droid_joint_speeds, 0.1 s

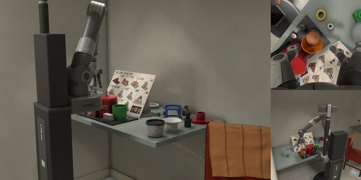R joints -16 22 43 118 -36 55 5, 335 365 890, 1 0 -100, 62 79 1, 99, tips 0 -63 176, 30 125 157, 0 59 178, -30 124 157. Torso joints 674. Base. Camera -757 -1759 1317, 55 82 -17, 83 -56 -1

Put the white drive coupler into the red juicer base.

[-0.04, 0.18, 0.17, -0.20, -0.25, 0.15, -0.93, 0.48, 0.000, 0.000, 0.000, 0.000, 0.000, 0.000, 0.000, -0.031, 0.000, 0.000, 0.000, 0.000, 0.000, 0.000, 0.000, 0.00]
